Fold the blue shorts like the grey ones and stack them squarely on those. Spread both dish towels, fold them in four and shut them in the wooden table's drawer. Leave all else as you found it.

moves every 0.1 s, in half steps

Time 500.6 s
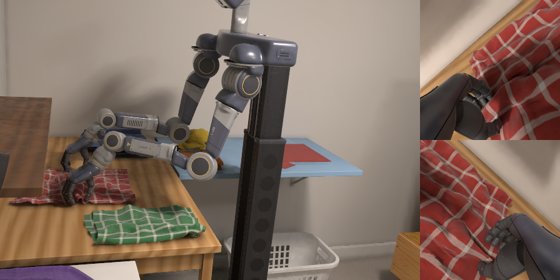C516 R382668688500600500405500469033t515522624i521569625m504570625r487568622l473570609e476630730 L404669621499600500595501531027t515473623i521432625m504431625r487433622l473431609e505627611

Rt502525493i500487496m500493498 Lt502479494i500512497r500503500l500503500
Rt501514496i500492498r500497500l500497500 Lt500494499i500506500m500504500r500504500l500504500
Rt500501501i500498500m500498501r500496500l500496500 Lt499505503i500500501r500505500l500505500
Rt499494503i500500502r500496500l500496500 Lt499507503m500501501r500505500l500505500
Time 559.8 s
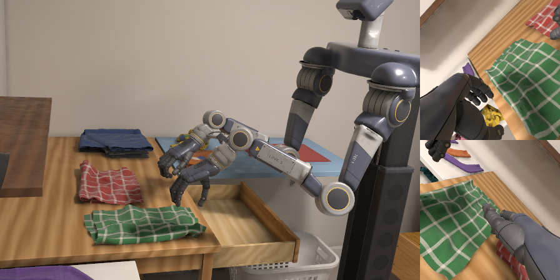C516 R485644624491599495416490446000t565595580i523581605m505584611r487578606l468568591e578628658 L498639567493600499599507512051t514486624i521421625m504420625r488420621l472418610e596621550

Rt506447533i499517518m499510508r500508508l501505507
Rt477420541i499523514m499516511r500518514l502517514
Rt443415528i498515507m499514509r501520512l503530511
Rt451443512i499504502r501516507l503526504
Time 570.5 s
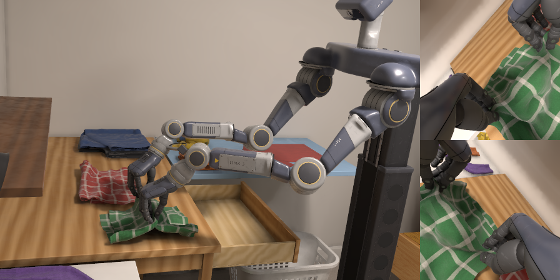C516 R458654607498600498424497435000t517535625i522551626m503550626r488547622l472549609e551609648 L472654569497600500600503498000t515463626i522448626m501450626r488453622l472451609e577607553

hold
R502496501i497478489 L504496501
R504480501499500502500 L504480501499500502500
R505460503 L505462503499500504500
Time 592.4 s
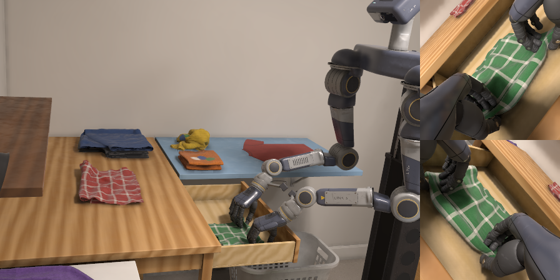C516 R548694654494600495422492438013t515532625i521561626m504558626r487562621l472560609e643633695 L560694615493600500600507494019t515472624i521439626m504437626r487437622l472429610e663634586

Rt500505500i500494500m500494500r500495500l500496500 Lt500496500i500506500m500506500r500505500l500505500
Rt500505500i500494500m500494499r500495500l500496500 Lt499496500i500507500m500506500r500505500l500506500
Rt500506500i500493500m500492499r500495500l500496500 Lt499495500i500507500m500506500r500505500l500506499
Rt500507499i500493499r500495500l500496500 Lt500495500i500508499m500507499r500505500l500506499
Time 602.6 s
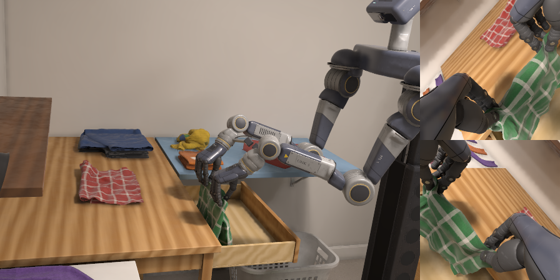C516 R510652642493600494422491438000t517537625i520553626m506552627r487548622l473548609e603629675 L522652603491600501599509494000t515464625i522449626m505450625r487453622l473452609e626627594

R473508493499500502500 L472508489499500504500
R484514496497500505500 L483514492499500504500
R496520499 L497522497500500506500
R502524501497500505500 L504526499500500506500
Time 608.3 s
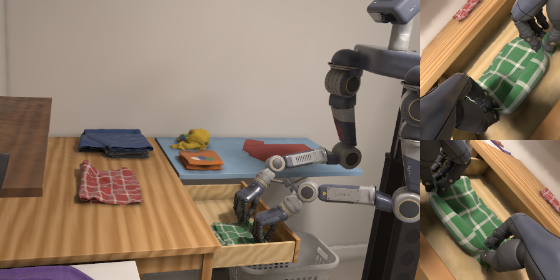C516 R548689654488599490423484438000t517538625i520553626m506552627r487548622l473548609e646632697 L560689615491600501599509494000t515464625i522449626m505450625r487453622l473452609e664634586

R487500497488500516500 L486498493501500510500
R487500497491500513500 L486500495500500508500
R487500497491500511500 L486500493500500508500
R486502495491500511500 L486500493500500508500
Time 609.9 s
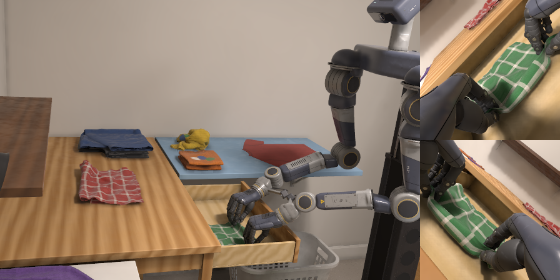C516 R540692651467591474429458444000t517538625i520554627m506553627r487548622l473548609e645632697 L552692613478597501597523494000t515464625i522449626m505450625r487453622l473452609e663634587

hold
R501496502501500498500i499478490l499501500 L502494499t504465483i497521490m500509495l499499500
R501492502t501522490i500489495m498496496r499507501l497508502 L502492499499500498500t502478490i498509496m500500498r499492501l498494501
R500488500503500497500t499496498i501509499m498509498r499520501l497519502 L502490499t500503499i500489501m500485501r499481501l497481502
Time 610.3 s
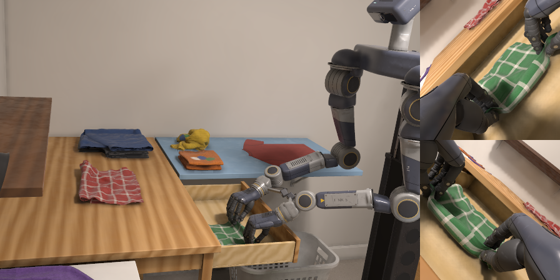C516 R540691652468591475428459444001t517539624i521555626m505554626r487552622l471553610e645632697 L553691613478598501597522494000t515463624i521447626m504448625r487448622l471448610e663634587

R502490499503500497500t498477500i500521500m498523500r499527500l500530500 L502490499501500498500t500520500i500474500m501474501r500471500l499473501
R501490498503500495500t498473501i499525499m499526500r501519499 L502492499t500526501i500474499m500478501r500480500l501477499
R501490498503500495500t499479501m500518500r502509499 L502492501499500498500t500520500m500486499r501491499
R502492499503500495500t500493500i500508499m500507499r501507499l502505499 L502492501499500496500t500508500m500493499r501494499l502492498
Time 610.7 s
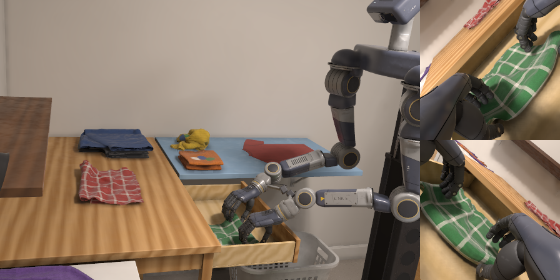C516 R541689652471593477427463443050t515514625i520579625m504579626r488575622l471580610e645632697 L553689613480598501598520494048t515485624i521421625m504424625r487425622l471422610e663634587

R504494499503500495500 L502492501r501495499
R502492499503500497500i501500500 L502492501499500498500
R502492499505498497500 L502492501499500496500
R504488499506498492500 L502490501501500496500i500501500
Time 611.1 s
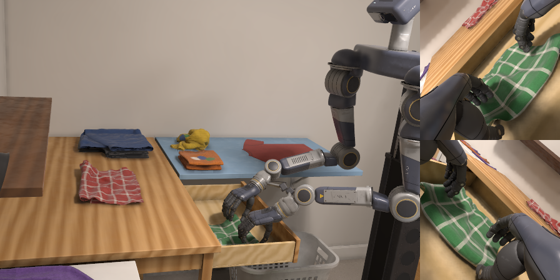C516 R541688652475595480426468441051t515514625i521580625m504580625r487580621l473582609e645632697 L553688613483599501598517494051t515486625i521420625m504421625r488420622l473418609e662634587

R502486499506500492500 L502488501501500496500
R502486499506500492500 L502486499499500496500
R502486499506500492500 L502484499499500496500
R502480499506500492500 L502480501
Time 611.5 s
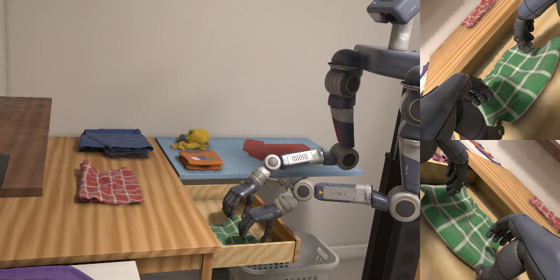C516 R541685652480597484424475440051t515514625i521580625m504580625r487580621l473582609e644632696 L553685613486599501599514494050t515486625i521421625m504421625r488420622l473418609e661634587

R501474498506500492500 L502476499501500498500
R501472498506500492500 L502474499501500496500
R500472500506500492500 L500472500499500496500
R500472500507500494500 L502472499
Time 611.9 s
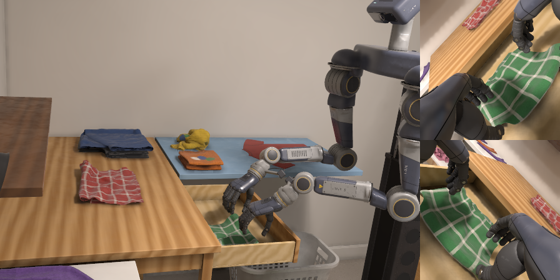C516 R541679652487599489423483439051t515514625i521580625m504580625r487580621l473582609e642633695 L553679613488599501599512494050t515486625i521421625m504421625r488420622l473418609e660634587

R500472500505500495500 L502472499499500498500
R499468498503500495500 L500468500
R496464499503500497500 L496464499
R495462497503500497500 L495462497
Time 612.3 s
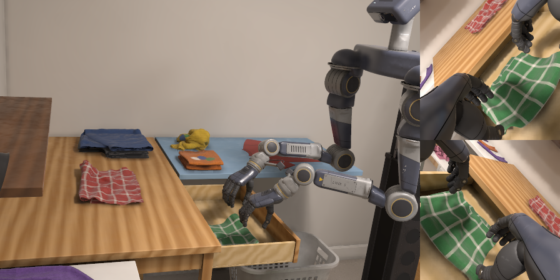C516 R541672652490599492422487438051t515514625i521580625m504580625r487580621l473582609e639634693 L553672613489599501599511494050t515486625i521421625m504421625r488420622l473418609e659634588

R495462497 L495462497
R495462497501500498500 L496462499
R496464499 L496464499
R498478501 L499478498
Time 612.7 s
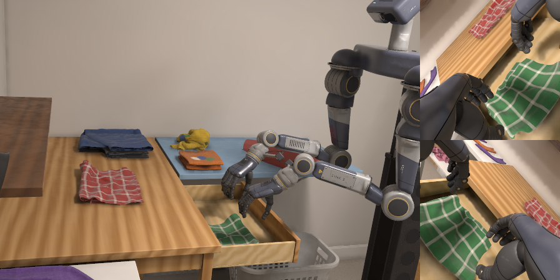C516 R539664651491599493422489438051t515514625i521580625m504580625r487580621l473582609e635634691 L551664612489599501599511494050t515486625i521421625m504421625r488420622l473418609e656634589

R502492499 L502492499
hold
hold
R501494479502486501500t500496500i500504500m500504500r500504500l500505500 L488494485498508501500t500504500i500495500m500496500r500495500l500496500
R501486458502472501500t500495500r500505500l500503500 L473488468496516499500m500495500l500498500
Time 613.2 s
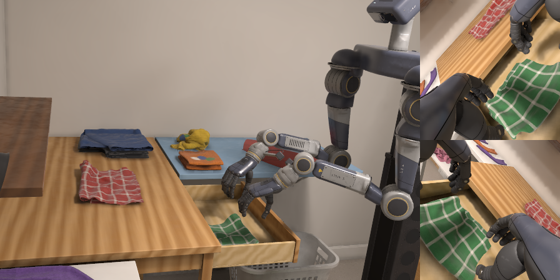C516 R539664650491599493425489435052t515514625i521581625m504581625r487580621l473583609e634634690 L550663611489599500599511491052t515487625i521420625m504420625r488419622l472417609e655634589

R501484450502468501500m500504500l500503500 L467484463494518500500t500504500l500498500
R500484448503468503500l500502500 L469484463494518502500l500498500
R501484450503468503500 L470484465494518502500
R502482452503466503500 L470482465494518502500
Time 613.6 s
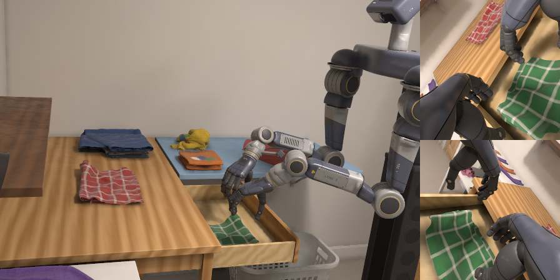C516 R539660638491599494443490418060t515510625i521584625m504584625r487584621l472587609e626634686 L543660603489599497597510477059t515491625i521416625m504416625r488416622l472413609e647634590

R502484452503466503500 L470482465494518502500
R501484450502468501500 L469484463494518502500
R501484450502468501500 L471486462494518500500e457488503
R502484452503468503500e463490469 L470484465494518500500
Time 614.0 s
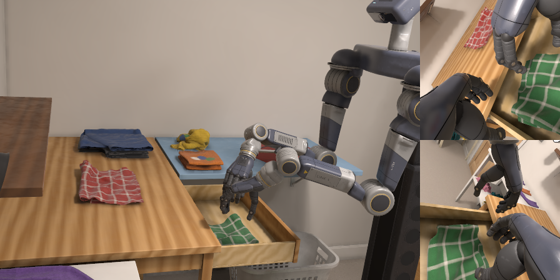C516 R539657627491599494466491406060t515509625i521584625m504584625r487584621l472587609e617633681 L536657594488599494593509463059t515491625i521416625m504416625r488416622l472413609e638632590

R502484452503468503500 L470484467494518502500
R502484452502468501500 L472484464494518502500
R502484452502468501500 L470484465494518502500
R500484452503468503500 L470484465494516502500
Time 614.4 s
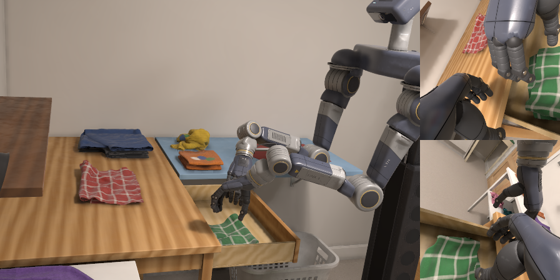C516 R539654616491599494490493401060t515509625i521584625m504584625r487584621l472587609e608630674 L528654587486599492586508450060t515491625i521416625m504416625r488416622l472413609e628628588

R502482452501468504500 L470484465494516502500
R502482452501468502500 L470482465494518500500
R502484452502468501500 L470482465494518500500
R502484452503468503500 L472484464494518502500
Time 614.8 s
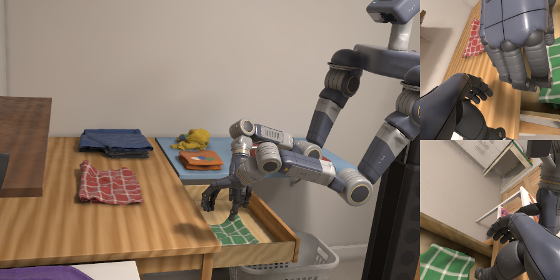C516 R538650605491599493516495401060t515509625i521584625m504584625r487584621l472587609e599625667 L521650578485598489579505439060t515491625i521416625m504416625r488416622l472413609e618623584

R500484452503468503500 L472484464494518502500
R500484452503468503500 L470484467494518502500
R502484452503468503500 L470484467494518502500
R502484452502468501500 L470484465494518502500
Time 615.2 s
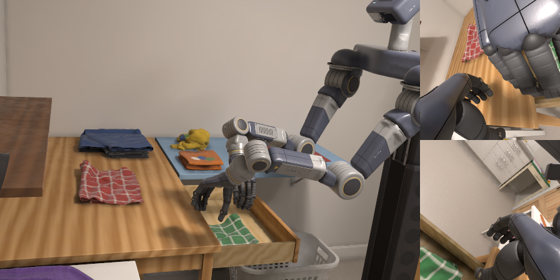C516 R538647596490599494537498407060t515509625i521584625m504584625r487584621l472587609e590617660 L515648571483598488570503429060t515491625i521416625m504416625r488416622l472413609e609616578

R502484452501468502500 L470482465494518502500
R501484456501470502500 L473484468494516500500
R501490475501482502500 L485490481
R502494493 L497494497498502501500
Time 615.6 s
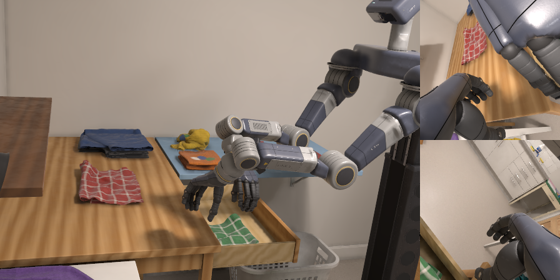C516 R538644585490599493557500418060t515509625i521584625m504584625r487584621l472587609e583608654 L508644564481597486561500421060t515491625i521416625m504416625r488416622l472413609e602607573

hold
hold
hold
hold
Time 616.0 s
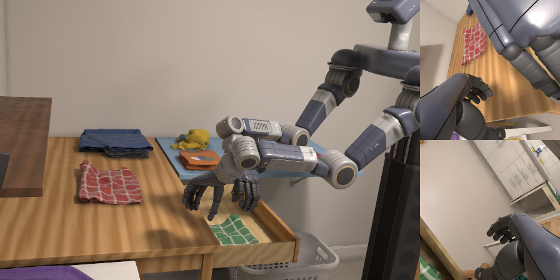C516 R538644585490599493558500418060t515509625i521584625m504584625r487584621l472587609e584608654 L508644564481597485561500421060t515491625i521416625m504416625r488416622l472413609e602607573

B502499499
B507496496
B514491492
B521485488
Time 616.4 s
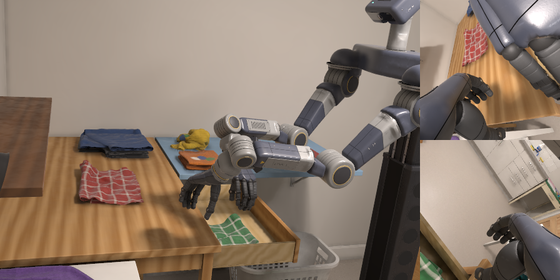C516 R535644587490599493557500418060t515509625i521584625m504584625r487584621l472587609e580608656 L504644566481597486560500420060t515491625i521416625m504416625r488416622l472413609e598607575

B528480484
B534477480
B539474477
L502498501 B543470475
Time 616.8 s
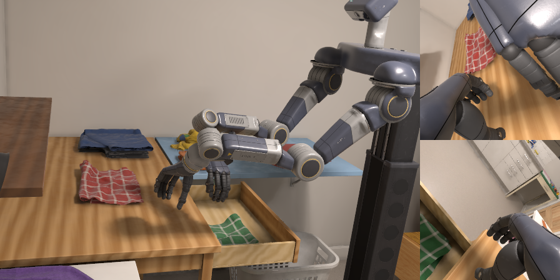C516 R514644601490599494552500414060t515509625i521584625m504584625r487584621l472587609e564608666 L482644582480597487555500416060t515491625i521416625m504416625r488416622l472413609e577607584

B546467473
B548466471
B550465470
B551465470
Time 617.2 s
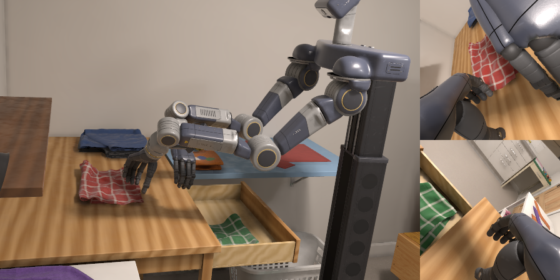C516 R486644623489599494544500410060t515509625i521584625m504584625r487584621l472587609e542608684 L453644607479597489547500412060t515491625i521416625m504416625r488416622l472413609e547607601

B550465471
B548466472
B546468473
B543470475
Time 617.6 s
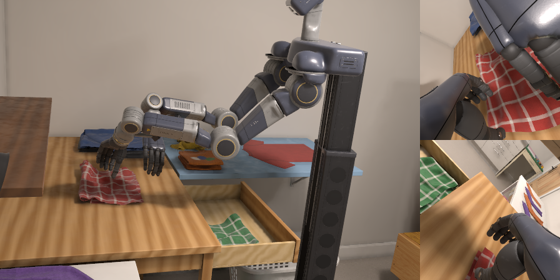C516 R460644648489599495536500407060t515509625i521584625m504584625r487584621l472587609e521608703 L426644634478597490540500408060t515491625i521416625m504416625r488416622l472413609e519607620

B538473477
B533477481
B527482484
B520487488
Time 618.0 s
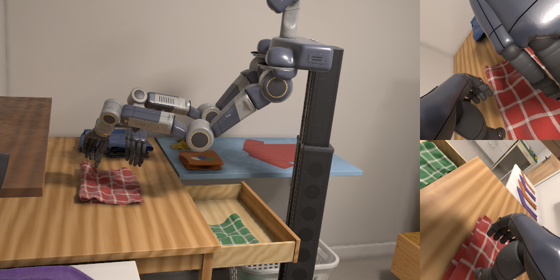C516 R443644667489599496530499405060t515509625i521584625m504584625r487584621l472587609e508608718 L408644655478597492534500406060t515491625i521416625m504416625r488416622l472413609e501607635

B513491492
B506496496
hold
hold
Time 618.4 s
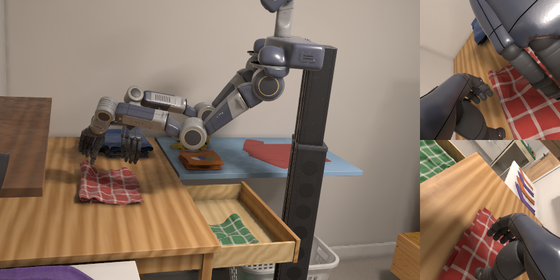C516 R440644671488599496529500404060t515509625i521584625m504584625r487584621l472587609e505609721 L404644660478597492532500405060t515491625i521416625m504416625r488416622l472413609e497607639

hold
hold
hold
hold
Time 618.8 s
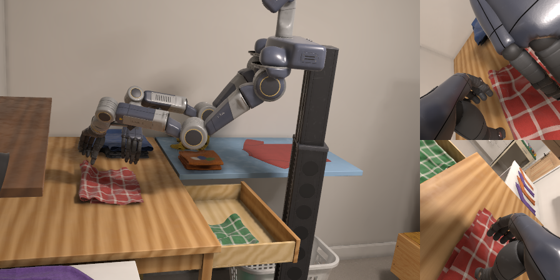C516 R440644671489599496529500404060t515509625i521584625m504584625r487584621l472587609e505608721 L404644660478597492532500405060t515491625i521416625m504416625r488416622l472413609e496607639

hold
hold
hold
R501518502 L501518502
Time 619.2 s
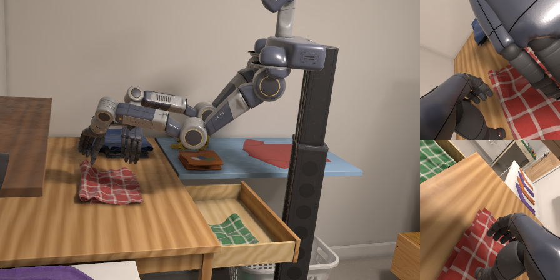C516 R440644671488599496529500404060t515509625i521584625m504584625r487584621l472587609e505608721 L404644660477597492532500405060t515491625i521416625m504416625r488416622l472413609e496607639

R497538503 L499538504500502500500
R497546505499502498500 L500544506
R497544505 L497542505502502499500
R499542502 L499542504502504499500
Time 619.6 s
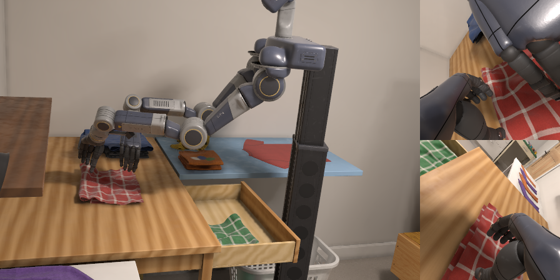C516 R439654671489599496528499404060t515509625i521584625m504584625r487584621l472587609e505609722 L404654661478597493531500405060t515491625i521416625m504416625r488416622l472413609e496607639

R499542502500502500500 L499540504
R497542503 L499542504500502500500
R497540505 L499540504500502500500
R499530502500500500500 L501530504
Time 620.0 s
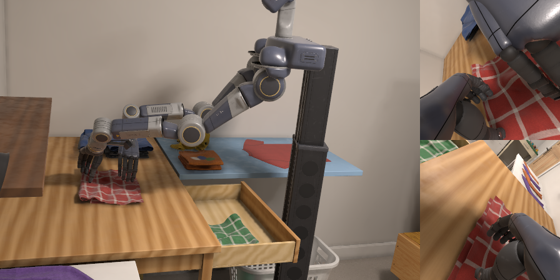C516 R437663672490599497527499404060t515509625i521584625m504584625r487584621l472587609e504608722 L403664662478597494529500404060t515491625i521416625m504416625r488416622l472413609e494604638

R502518501 L502516501
R504512501 L504510501
R504512501 L504512501
R502512501 L504514501
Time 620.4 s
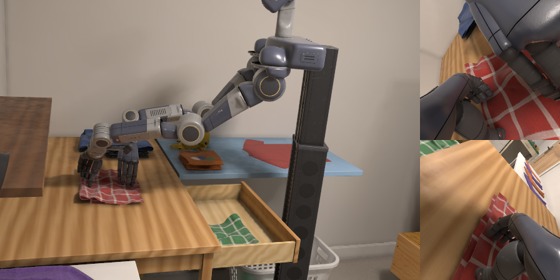C516 R437667672490599497527499404060t515509625i521584625m504584625r487584621l472587609e504607722 L403667662478597494529500404060t515491625i521416625m504416625r488416622l472413609e494603638

R502512501 L502512501
R502508501 L504506501
Ri499501500 Li500499500
hold
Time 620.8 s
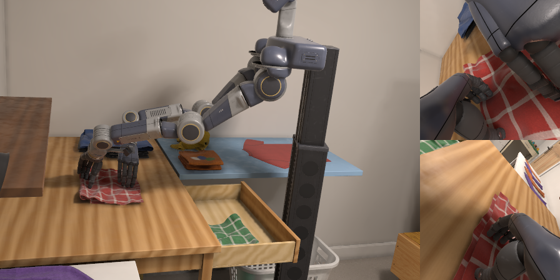C516 R437668672489599496527499404060t515509625i521583625m504584625r487584621l472587609e503606721 L403668662478597494529501404060t515491625i520416625m504416625r488416622l472413609e493602638

hold
Rt500504500i500496500m500496500r500496500l500496500 Lt500496499i501504500m500504500r500504500l500505500
Ri500495500m500495500r500495500l500495500 Li500505500m500505500r500505500l500506500
Ri500495500m500495500r500495500 Lt500495500r500505500l500506500
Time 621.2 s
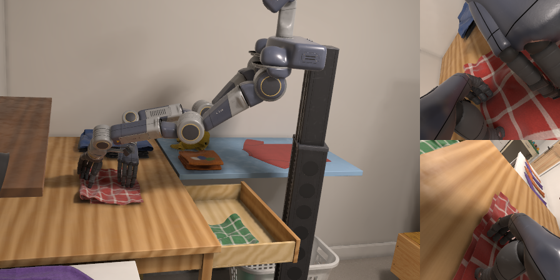C516 R437668672489599496527499404058t515509625i521583625m504581625r487581621l473583609e503606721 L403668662478597495529501404055t515488624i521417625m504419625r488419622l472418609e493602638

Rt500504500i500495500m500495500r500495500l500496500 L504506499t500495500i500505500m500505500r500505500l500506500
Rt500504500i500495500m500495500r500495500l500495500 Li501505500m500505500r500505500l500506500
Rt500505500i500495500m500495500r500495500 Lt500496500m500505500r500505500l500506500
Ri500495500m500495500r500495500l500496500 Lt500496500i500505500m500505500r500505500l500506500
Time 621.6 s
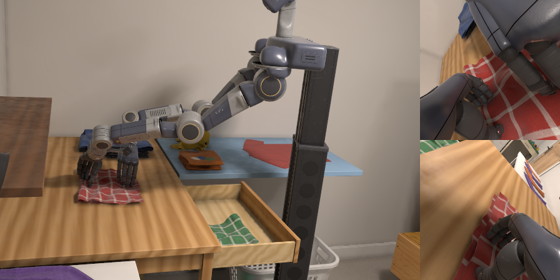C516 R437668672489599496527499404052t515511625i521579625m504575625r487575621l472578609e503606721 L402668662478597495529502404047t515484624i521420625m504424625r488424622l472425609e493602638

Rt500505500m500495500r500495500l500495500 Lt500496500i500505500m500505500r500505500l500506500
Rt501505500i500495500m500495500r500495500 Lt500496500m500505500r500505500l500506500
Rt501506500m500495500r500495500l500495500 Lt500496500i500505500m500505500r500505500l500505500
Rt501506500i500495500m500495500r500495500l500495500 Lt500496500m500505500r500505500l500505500
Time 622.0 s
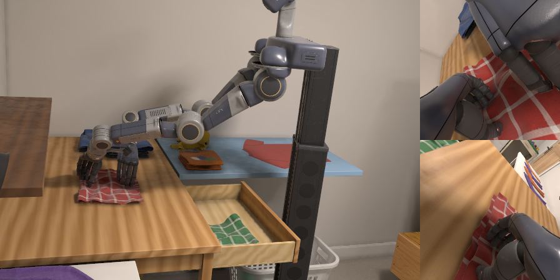C516 R437668672489599496527499404045t514513625i520576625m504569625r487569621l472573609e503606721 L402668662478597495529502404039t515480624i520422625m504430625r488431622l472432609e493602638

Rt501506500i501495500m500495500r500495500l500495500 Lt500496500i501504500m500505500r500505500l500505500
Rt501507500m500495500r500495500l500495500 Lt500496500i501504500m500505500r500505500l500505500
Ri500495500m500495500r500495500l500495500 Lt500495500i501504500m500505500r500505500l500505500
Rt501507500i500495500m500495500r500495500l500495500 Lt500495500i500504500m500506500r500505500l500505500
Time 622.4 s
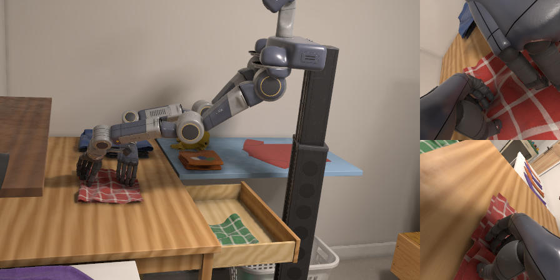C516 R437668672489599496527499404035t514517625i521573625m504563625r487563621l472566609e503606721 L402668662478597495529502404031t515476624i521426625m504434626r488437622l472438609e493602638

Rt501507500i500495500m500495500r500495500l500495500 Lt500495500i500504500m500506499r500505500l501505500
Rt501507500i500495500m500495500r500495500l500495500 Lt500495500i500504500m500506499r500505500l501505500
Rt501508500i500495500m500494500r500495500l500494500 Lt500494500m500506500r500505500l500505500
Rt501508500i500495500m500494500r500495500l500494500 Lt500494500i501504501m500505500r500505500l500505500
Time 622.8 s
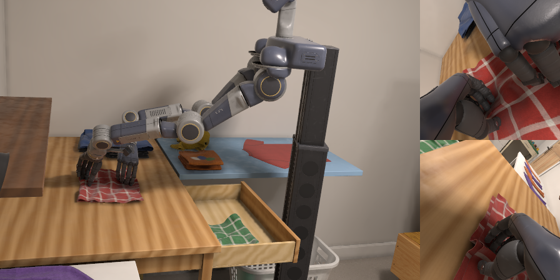C516 R437668672489599496527499404025t514522625i521568625m504557626r487557622l472560609e503606721 L402668662478597495529501404022t515472625i520430625m504440626r488443622l472445609e493602638

Rt501509500i500495500m500494500r500495500l501494500 Lt500494500m500506500r500505500l500505500
Rt501509499i500494500m500494499r500495500l501494500 Lt500493499i501504500m500507499r500505500l500505500
Rt501510499i500494500m500493499r500495500l500494500 Lt500493500i500506500m500507499r500505500
Rt501504499i500494500r500495500l500495500 Lt500493500i500506500m500508499r500505500
